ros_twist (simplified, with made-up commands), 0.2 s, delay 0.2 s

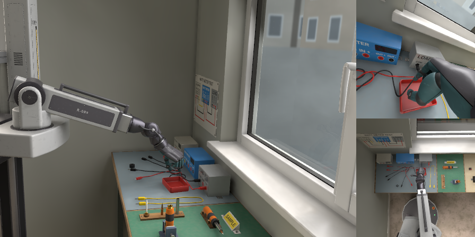R 597 254 76, 1 24 -97, 100 -9 -2, 12, tips 15 26 122, 15 69 123, 6 37 86, -9 32 78, -18 32 70. Base. Camera 767 -1365 678, -10 97 -22, 99 11 4

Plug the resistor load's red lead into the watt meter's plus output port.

twist: {linear: {x: -0.058, y: 0.020, z: 0.000}, angular: {x: -0.24, y: -0.06, z: 1.09}}
gripper: {position: 0.012}
thumb: {thumb_x: 0.000, thumb_y: 0.000, thumb_z: 0.000}
index: {index_x: 0.000, index_y: 0.000, index_z: 0.000}
middle: {middle_x: 0.000, middle_y: 0.000, middle_z: 0.000}
ring: {ring_x: 0.000, ring_y: 0.000, ring_z: 0.000}
little: {little_x: 0.000, little_y: 0.000, little_z: 0.000}
cmd_vel: {linear: {x: 0.000, y: 0.000}, angular: {z: 0.00}}
